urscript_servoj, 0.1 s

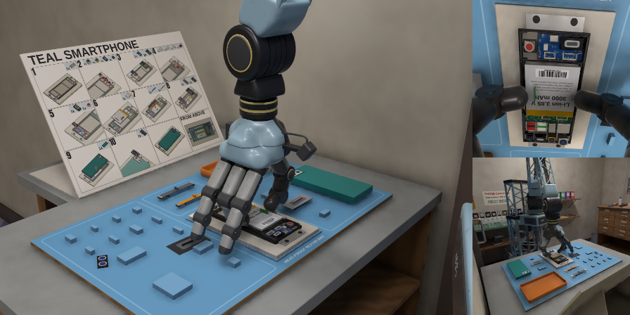R joints 45 30 9 126 -11 24 -96, 466 -313 895, 0 0 -100, 36 93 0, 48, tips 0 -37 160, 30 110 168, 0 34 161, -30 110 168. Torso joints 527. Camera 226 430 1308, 33 -87 -37, -94 -35 0
servoj([0.7927, 0.5315, 0.1570, 2.2040, -0.1973, 0.4164, -1.6780])
rq_move(175)
set_thumb([0.000, -0.037, 0.160])
set_index([0.030, 0.110, 0.168])
set_middle([0.000, 0.034, 0.161])
set_ring([-0.030, 0.110, 0.168])
set_torso([0.527])

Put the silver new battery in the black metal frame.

servoj([0.7860, 0.5361, 0.1493, 2.2068, -0.1995, 0.4049, -1.6687])
rq_move(181)
set_thumb([0.000, -0.035, 0.159])
set_middle([0.000, 0.031, 0.160])
